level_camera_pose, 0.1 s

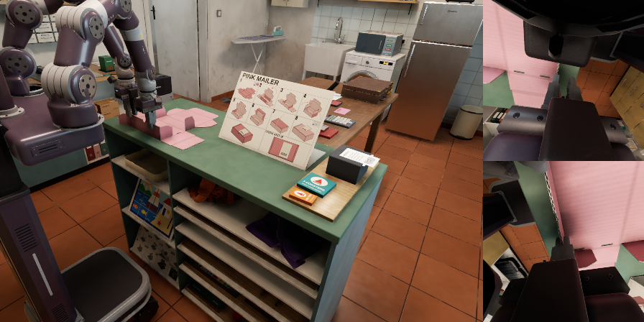R -358 499 1134, 0 100 -1, 63 1 78, 2. L -458 469 1195, 1 100 0, -62 1 -79, 18. Base. Camera 551, 2 50 87, 100 -4 0
R410625533500600499563501578002 L385617549501600500438501421018 B500500500

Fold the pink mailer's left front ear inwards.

R410625533500600499563501578000 L377617549501600500438501421000
